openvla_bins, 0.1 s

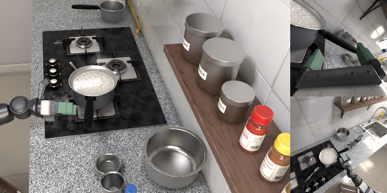R -276 46 1245, 100 2 8, 8 -11 -99, 94. Camera 1014, 8 -74 -67

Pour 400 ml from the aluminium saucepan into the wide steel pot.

138 128 127 128 127 127 255
